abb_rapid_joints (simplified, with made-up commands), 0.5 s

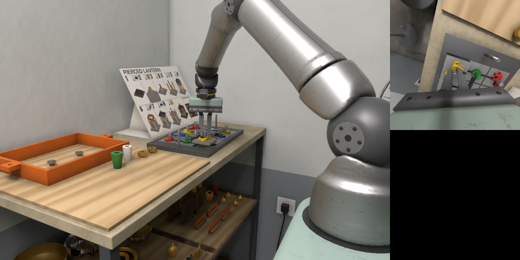R joints 26 46 -21 78 18 58 13, 519 -389 63, 0 0 -100, 90 44 1, 12. Torso joints 477. Base. Camera 52 559 328, 46 -86 -24, -88 -47 1
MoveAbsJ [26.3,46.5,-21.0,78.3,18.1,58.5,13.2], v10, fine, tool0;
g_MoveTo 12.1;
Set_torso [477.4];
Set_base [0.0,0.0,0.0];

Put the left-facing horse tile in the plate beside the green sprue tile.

MoveAbsJ [26.5,47.7,-20.5,79.3,18.5,56.2,12.8], v40, fine, tool0;
g_MoveTo 0.0;
Set_base [-0.1,0.0,0.0];
